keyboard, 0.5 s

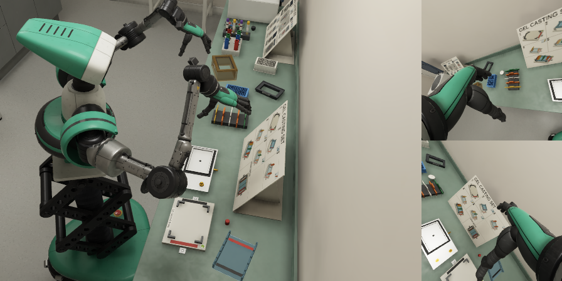R 92 828 971, 0 100 1, 95 0 31, 96, tips 14 -36 107, 21 129 108, 4 130 109, -13 129 106, -29 121 88. L -16 827 1357, 0 100 0, -95 0 -31, 96, tips 15 12 123, 21 -106 124, 4 -106 125, -13 -107 122, -28 -104 102. Base. Camera 2031, 4 70 71, 100 -6 0

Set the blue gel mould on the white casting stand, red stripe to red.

R> d2 f59 s56 e9 thumb 0 7 6 index 0 -6 4 middle 0 -8 6 ring 0 -4 4
